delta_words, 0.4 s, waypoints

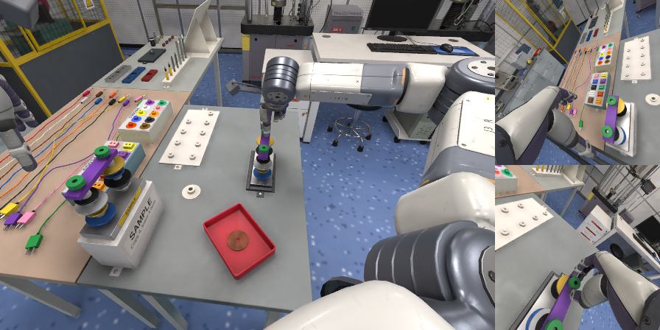R 55 401 558, -1 100 -1, 4 1 100, 19, tips 15 30 124, 24 65 125, 7 64 125, -10 40 65, -21 39 59. L -327 211 267, 0 100 0, 58 0 -81, 96, tips 15 12 123, 21 -106 124, 4 -106 125, -13 -107 122, -28 -104 102. Base. Head -36 45. Camera 539, 0 70 71, 100 0 0

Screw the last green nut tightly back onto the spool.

R left 1 away 2 cw 55 tipright 1 close 17t502518494i499490497m499490496r500500496l500501496 L right 0 B500500500
